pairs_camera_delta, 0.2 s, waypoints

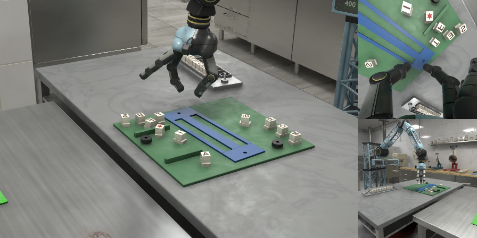R 29 -88 1596, -12 88 45, -93 -26 27, 30, tips 0 -28 176, 30 125 157, 0 25 178, -30 124 157. Camera 702, 2 -91 -42

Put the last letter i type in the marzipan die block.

position x=-11 y=+28 z=-59 rotation rx=+0.0 ry=+6.8 rz=+3.7 grip=-1 thumb thumb_x=+0 thumb_y=+0 thumb_z=+0 index index_x=+0 index_y=+0 index_z=+0 middle middle_x=+0 middle_y=-1 middle_z=+0 ring ring_x=+0 ring_y=+0 ring_z=+0
